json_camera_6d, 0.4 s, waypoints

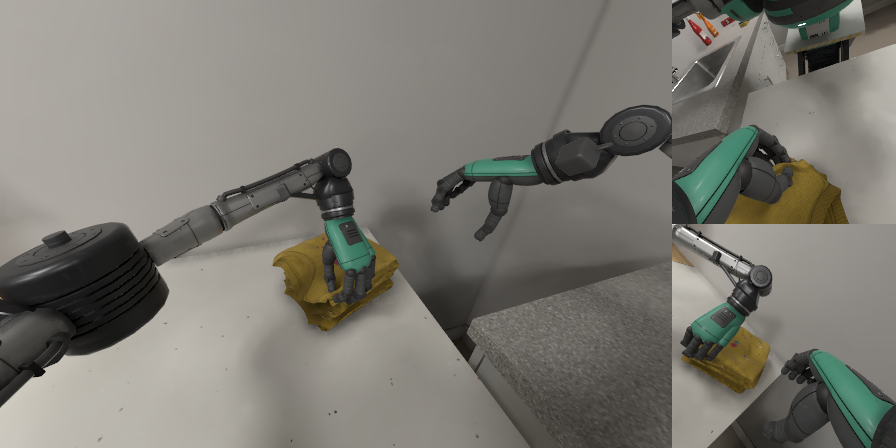R 214 -10 443, -19 76 62, -61 -59 53, 70, tips 15 4 125, 21 89 125, 4 89 125, -13 89 122, -27 90 109. L -3 122 468, -23 82 53, -61 -54 58, 6, tips 17 -43 119, 20 -61 123, 5 -66 124, -12 -67 121, -28 -69 110. Base. Head -2 22. Camera 1271, 1 -85 -53
{"right": {"position": [0.214, -0.010, 0.443], "rotation": [-0.771, 0.275, -0.575, -0.608, -0.587, 0.534], "gripper": 0.070, "thumb": [0.015, 0.004, 0.125], "index": [0.021, 0.089, 0.125], "middle": [0.004, 0.089, 0.125], "ring": [-0.013, 0.089, 0.122], "little": [-0.027, 0.090, 0.109]}, "left": {"position": [-0.003, 0.122, 0.468], "rotation": [-0.759, 0.193, -0.622, -0.611, -0.541, 0.578], "gripper": 0.006, "thumb": [0.017, -0.043, 0.119], "index": [0.020, -0.061, 0.123], "middle": [0.005, -0.066, 0.124], "ring": [-0.012, -0.067, 0.121], "little": [-0.028, -0.069, 0.110]}, "base": [0.000, 0.000, 0.000], "head": [-0.034, 0.385]}

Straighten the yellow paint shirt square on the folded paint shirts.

{"right": {"position": [0.214, -0.010, 0.443], "rotation": [-0.771, 0.275, -0.575, -0.608, -0.587, 0.534], "gripper": 0.070, "thumb": [0.015, 0.004, 0.125], "index": [0.021, 0.090, 0.125], "middle": [0.004, 0.089, 0.125], "ring": [-0.013, 0.090, 0.122], "little": [-0.028, 0.091, 0.108]}, "left": {"position": [-0.005, 0.120, 0.470], "rotation": [-0.757, 0.197, -0.623, -0.609, -0.558, 0.563], "gripper": 0.000, "thumb": [0.017, -0.048, 0.118], "index": [0.020, -0.055, 0.122], "middle": [0.005, -0.062, 0.123], "ring": [-0.012, -0.062, 0.121], "little": [-0.028, -0.064, 0.110]}, "base": [0.000, 0.000, 0.000], "head": [-0.034, 0.385]}
